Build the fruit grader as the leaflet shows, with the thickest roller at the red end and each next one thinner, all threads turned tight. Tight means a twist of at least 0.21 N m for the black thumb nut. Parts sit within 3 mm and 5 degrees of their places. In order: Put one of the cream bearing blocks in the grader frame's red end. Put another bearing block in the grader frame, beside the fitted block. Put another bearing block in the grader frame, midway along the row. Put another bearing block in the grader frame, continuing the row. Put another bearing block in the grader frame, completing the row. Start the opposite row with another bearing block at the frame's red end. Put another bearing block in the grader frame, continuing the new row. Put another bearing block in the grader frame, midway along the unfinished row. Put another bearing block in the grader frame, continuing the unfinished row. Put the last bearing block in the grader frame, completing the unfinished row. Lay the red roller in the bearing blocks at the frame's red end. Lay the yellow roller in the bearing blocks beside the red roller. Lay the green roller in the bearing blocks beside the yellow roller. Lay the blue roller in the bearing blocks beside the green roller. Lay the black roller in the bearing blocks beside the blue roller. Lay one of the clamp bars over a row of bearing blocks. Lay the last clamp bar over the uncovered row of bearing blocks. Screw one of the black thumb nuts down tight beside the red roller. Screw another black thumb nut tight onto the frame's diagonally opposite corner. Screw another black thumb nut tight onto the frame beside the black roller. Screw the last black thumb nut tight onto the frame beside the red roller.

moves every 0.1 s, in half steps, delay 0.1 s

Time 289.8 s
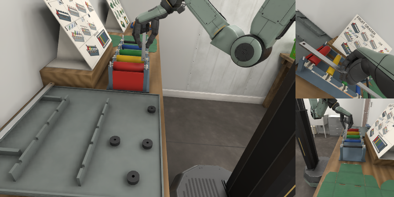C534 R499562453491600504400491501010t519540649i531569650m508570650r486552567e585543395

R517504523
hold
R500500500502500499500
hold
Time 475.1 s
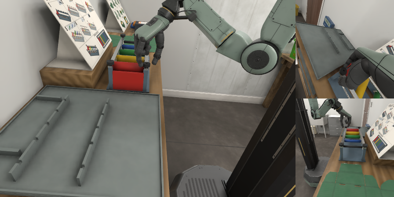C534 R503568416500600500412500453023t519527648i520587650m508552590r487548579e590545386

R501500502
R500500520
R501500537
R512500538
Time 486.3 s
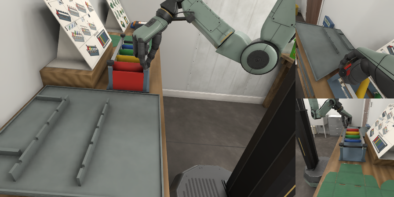C534 R501569415500600500412500453003t502540648i539569649m508554585r487550575e589544387

Rt511507500i494490497
Ri494491497
Rt512507499i493491496
Rt513507498i493491496
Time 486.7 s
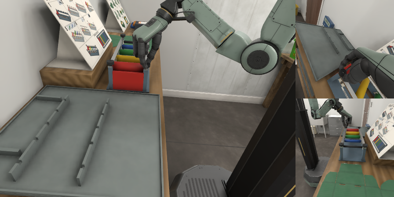C534 R501569415500600500412500453001t506541649i536569650m508554585r487550575e589544387

Rt513508497i492491495
Rt514510496i493490495
Rt513511496i493489495
Rt512513496i495488496
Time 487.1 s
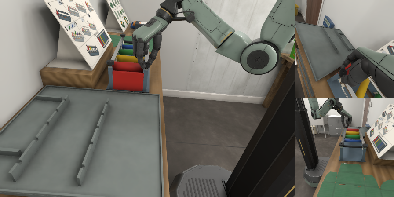C534 R501569415500600500412500453009t512535648i528574650m508554585r487550575e589544387

hold
Rt503499500i498502500
Rt501496500i500504500
Rt499496500i501504500
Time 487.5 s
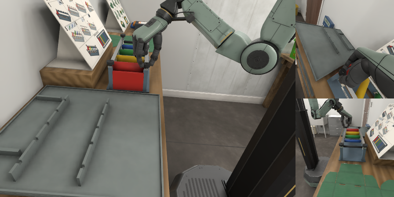C534 R501569416500600500412500453013t519533649i521576650m508554585r487550575e589544387

Rt493498500i506502500
Rt487503500i513497500
Rt484508500i516493500
Rt488510500i512491500
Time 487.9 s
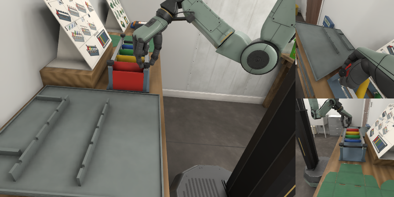C534 R501569415500600500412500453017t512530649i528579650m508554585r487550575e589544387

Rt496510499i503491499
Rt506512499i496488497
Rt511513498i492487496
Rt512508500i493489497
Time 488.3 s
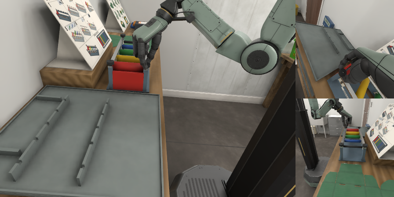C534 R501569415500600500412500453001t503541648i538569650m508554585r487550575e589544387

Rt512507500i493490497
Rt512507499i493490496
R500502500t513508498i493490495
Rt514509497i493490495
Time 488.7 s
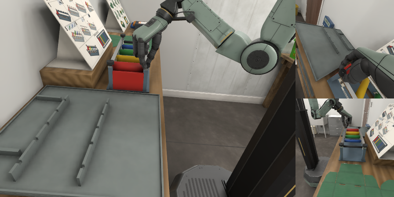C534 R501569415500600500412500453003t505539649i535570651m508554585r487550575e589544387

Rt515510497i493489495
Rt515511497i493488496
Rt513512496i494487495
Rt510514496i496486496
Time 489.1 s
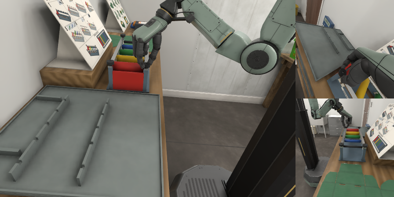C534 R501569415500600500412500453010t513535649i527575650m508554585r487550575e589544387

Rt503499499i497500499
Rt501496500i499503500
Rt500495500i500504500
Rt496497500i504503500
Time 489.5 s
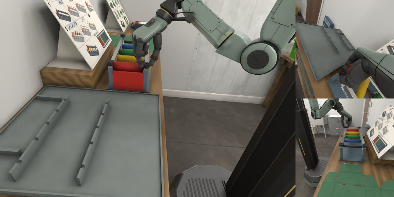C534 R501569415500600500412500453014t519532648i521577650m508554585r487550575e589544387

Rt489501500i510499500
Rt484506500i515495500
Rt485509500i514491500
Rt492510499i507491499
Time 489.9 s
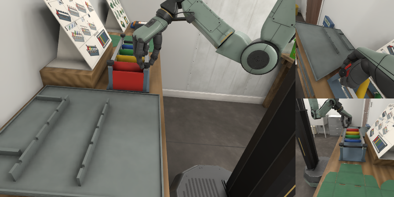C534 R501569415500600500412500453015t509531649i531578650m508554585r487550575e589544386

Rt503511499i499489498
Rt509513499i493487497
Rt511512499i493487496
Rt511507500i494491497
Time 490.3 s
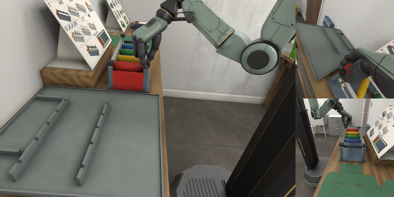C534 R501569415500600500412500453000t504542648i537568650m508554585r487550575e589544387

Rt512506499i494491496
Rt513506499i493491496
Rt513507498i493491496
Rt513509497i492490495
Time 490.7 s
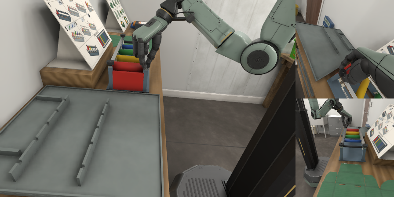C534 R501569415500600500412500453003t507539649i534570650m508554585r487550575e589544387

Rt513510496i492490495
Rt513512496i494488495
Ri496487496
Rt509514496i498487496
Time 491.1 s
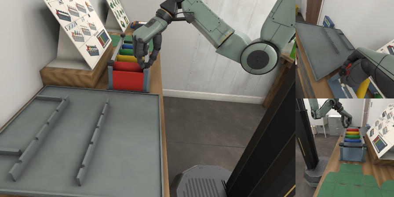C534 R501569415500600500412500453011t515534648i525574650m508554585r487550575e589544387

Rt503498500i498503500
Rt501495500i499505500
Rt498496500i502504500
Rt492499500i508501500
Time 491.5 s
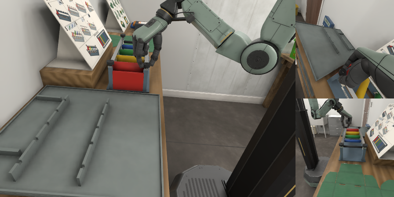C534 R501569415500600500412500453015t520531648i521578650m508554585r487550575e589544387

Rt486504500i514496500
Rt484508500i515492500
Rt489509500i510492500
Rt498510500i501491499
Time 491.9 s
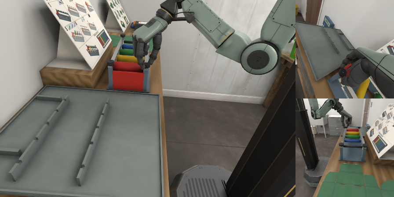C534 R501569415500600500412500453012t506533649i535575650m508554585r487550575e589544387

Rt507512499i495488497
Rt511513498i492486496
Rt512507499i494490496
Ri494491496
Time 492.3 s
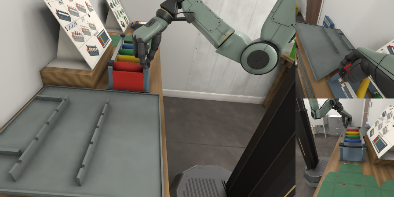C534 R501569415500600500412500453000t504542648i537568650m508554585r487550575e589544386

Rt512507499i493491496
Rt513508498i493491496
Rt514509497i493490495
Rt514510497i493489495
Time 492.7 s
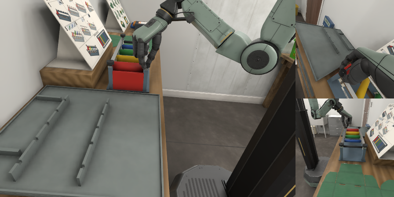C534 R501569415500600500412500453005t507538649i533571650m508554585r487550575e589544387

Rt514511496i493489495
Rt513513496i494487496
Rt511514496i497487496
Rt504499500i498501500
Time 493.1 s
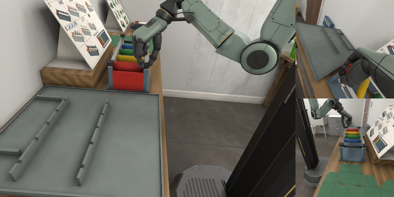C534 R501569416500600500412500453012t516533648i523575650m508554585r487550575e589544387

Rt502496500i500504500
Rt501496500i501504500
Rt495498500i505502500
Rt488502500i512498500
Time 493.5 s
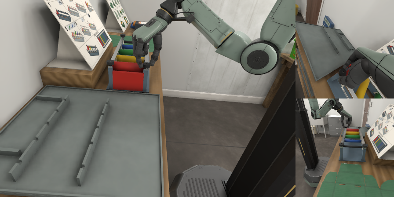C534 R501569415500600500412500453017t520530649i521579650m508554585r487550575e589544387

Rt483507500i515494500
Rt486509500i513491500
Rt494510499i505491499
Rt504511499i497489498
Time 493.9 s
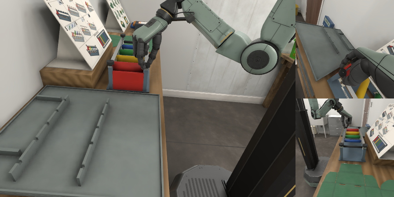C534 R501569415500600500412500453010t503535649i537574651m508554585r487550575e589544386

Rt511513499i493487496
Rt512508500i493489497
Rt512507500
Rt512507499i493490496
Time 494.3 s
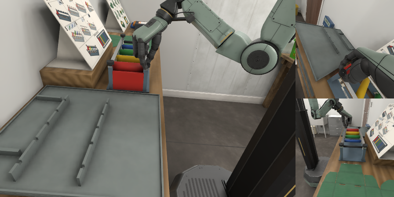C534 R501569415500600500412500453001t504541648i537569650m508554585r487550575e589544387

Rt513508498i493490495
Rt513508497i492490495
Rt513509497i492489495
Rt514511496i493488495
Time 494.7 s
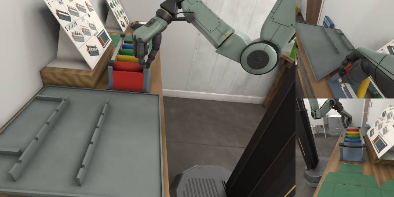C534 R501569415500600500412500453006t508537649i532572650m508554585r487550575e589544387

Rt513512496i494488495
Rt512513497i496487496
Rt507513497
Rt506507498i500493498
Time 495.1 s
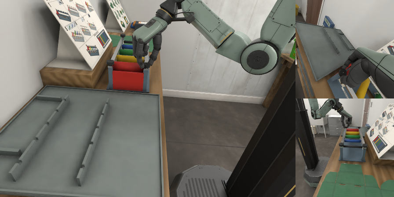C534 R501569415500600500412500453011t514534648i523575650m508554585r487550575e589544387

Rt505498499i499501499
Rt505495500i499505500
hold
hold
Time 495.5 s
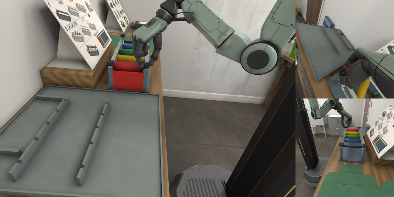C534 R501569415500600500412500453015t518531648i521578650m508554585r487550575e589544387

hold
hold
hold
Rt500501501i499502500m500499504r500499503
Rm500499505r500498505
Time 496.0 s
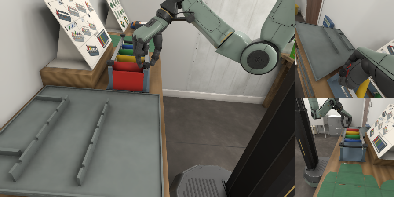C534 R501569415500600500412500453019t519529648i521580650m508553585r487550575e589544387

Rt500500501i500498500
Rt500503500i500494500
Rt500507500
Ri501494500
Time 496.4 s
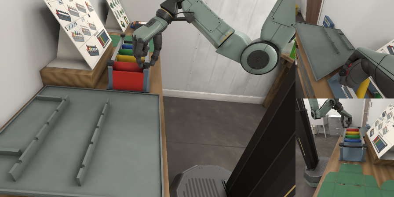C534 R501569415500600500412500453015t519531649i520578651m508552589r487548580e589544387

Rt501503499i501496499
Rt501513496i502486495m500500498r500500498
R500502500t502522493i503476492m500500496r500500496
Rt503527491i505473490
Rm500500496r500500496
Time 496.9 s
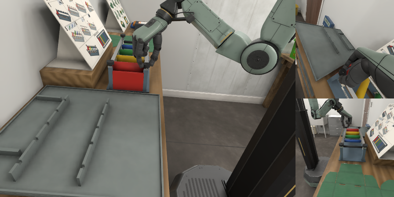C534 R501569415500600500412500453012t519533649i521576650m508553588r487548578e589544387

R502500499500512500500m500500496r500500497
R502500499500526500500i503473490m500500496r500500497
R501500497500534500500m500500496r500501497
R501500497500536500500
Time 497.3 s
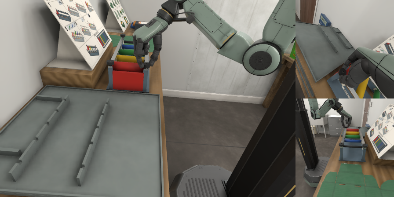C534 R501569416500600500408500462011t518534648i524576650m508553582r487548573e591545385

R502500499500536500500t507526492m500500496r500501497
R502500499500536500500
R502498499502536499500t510526492m500501497r500501497
R502498499502534499500
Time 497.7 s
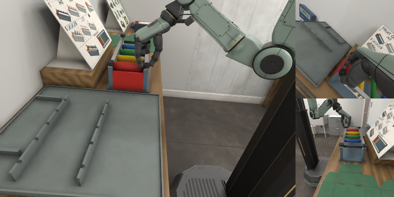C534 R501569416500600499401500488010t515534648i524575650m508553578r487550570e597545381

R502500499500532500500t512526492r500501498
R502500499500532500500
R502498499500530500500t514526492i501475490m500500499r500501499
R502498499501528502500
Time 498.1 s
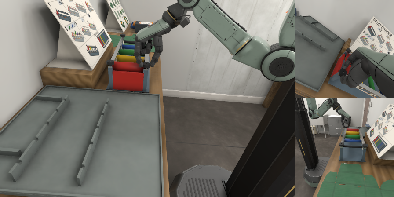C534 R502569416500600500401500512010t514535648i524574650m508554576r487551567e601545378

R502500499502522499500t515526491
R502498499502514499500
R502498499500510500500t515527491i503476491
R501500502500510500500
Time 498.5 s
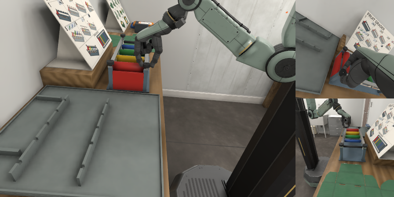C534 R502569416500600500404500527010t515535648i522574650m508554575r487552567e603545377

R500498500500508500500
R502498499500508500500
R502500499500508500500t514527491i504477491
R502500499500508500500
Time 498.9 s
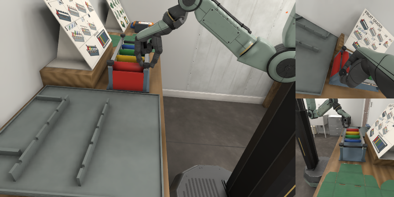C534 R502569416500600500405500533011t516534648i521574650m508554575r487552567e604545377

R502498499500508500500
R500498500500508500500
R500500500500508500500
R502498499500508500500t515527491
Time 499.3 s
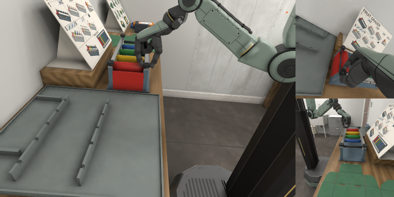C534 R502569416500600500407500537011t517534648i521574650m508554575r487552567e604545377

hold
hold
R500500500500500500500
hold
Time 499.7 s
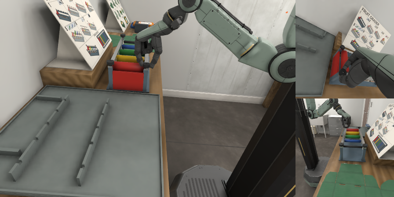C534 R502569416500600500408500539011t519534648i521574650m508554575r487552567e605545377

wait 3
Rt509518495i502485495
Rt502504499i500496499
Rt500499500i500501500
hold
Rt501500500
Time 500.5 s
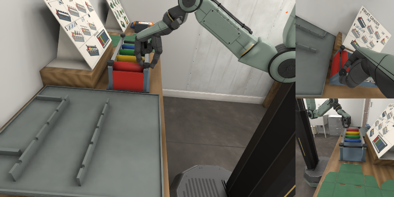C534 R502569416500600500408500539014t518532648i521576650m508554575r487552567e604545377

Rt501499500i500501500
Rt501497500i499503500
Rt502496500i499506500m500499505r500498505
Rt501497500m500499507r500498506
Rt501500500m500501508r500499506
Rt500501500m500500507r500499507
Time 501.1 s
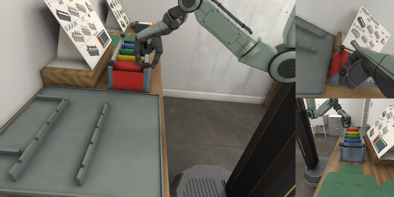C534 R502569416500600500408500539020t520528649i520582650m508553580r487550571e604545377

Rm500500506r500499506
Rm500499505r500499505
hold
hold
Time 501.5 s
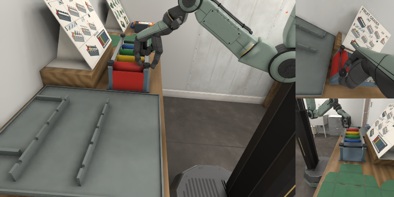C534 R502569416500600500408500539020t520529649i520583650m508553588r487548578e604545377

R500480500t499498500i499502500
R500458500t500495500i499505500
R500434500
R500418500t500497500
